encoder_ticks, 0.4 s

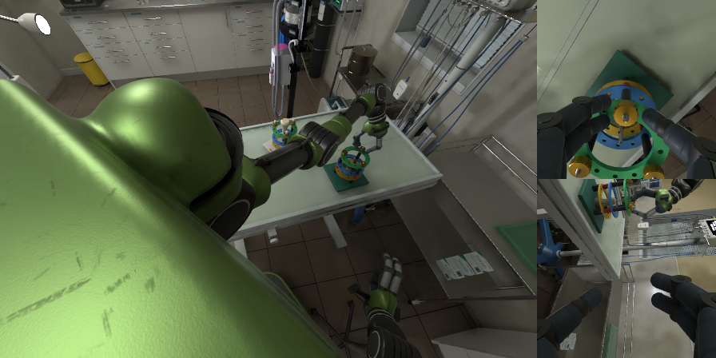R joints -25 -36 144 0 -68 1, 408 -72 197, 90 40 -17, 16 7 99, 49, tips 0 -34 145, 12 33 146, -12 33 146. L joints 9 60 34 40 -92 93, 774 261 168, 0 0 -100, 18 -98 0, 32, tips 0 25 146, 12 -24 147, -12 -24 147. Torso joints 655. Base. Head 52 57. Camera 77 56 812, 34 43 -84, 79 -62 0
1766,1644,3684,2045,1275,2056,49,0,-34,145,12,33,146,-12,33,146,2151,2730,2438,2501,997,3110,32,0,25,146,12,-24,147,-12,-24,147,655,0,0,2048,2639,2692

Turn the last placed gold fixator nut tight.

1767,1644,3684,2046,1275,2055,49,0,-34,145,12,33,146,-12,33,146,2123,2575,2738,2310,1200,3681,23,0,20,146,12,-19,147,-12,-19,147,655,0,0,2048,2638,2692
